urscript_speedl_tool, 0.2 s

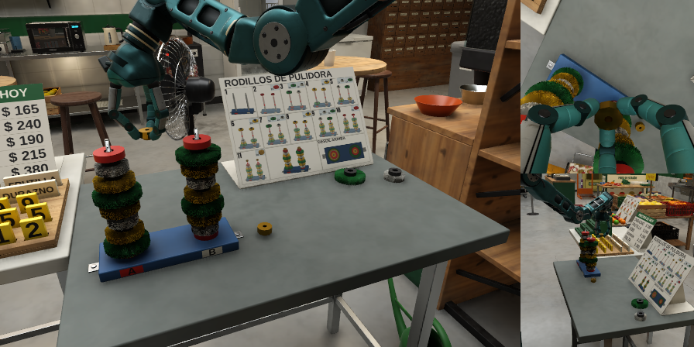R -225 224 682, 0 100 0, 90 0 43, 24, tips 0 -19 152, 18 10 152, -19 11 152. Base. Camera 452, -1 42 91, 100 2 0

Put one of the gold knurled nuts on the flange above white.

speedl(in_tool([-0.078, -0.057, -0.102, 0.00, 0.01, -0.65]), a=5)
rq_move(239)
set_thumb([0.000, 0.000, 0.000])
set_index([0.000, 0.000, 0.000])
set_middle([0.000, -0.005, -0.001])
set_base([0.000, 0.000, 0.00])
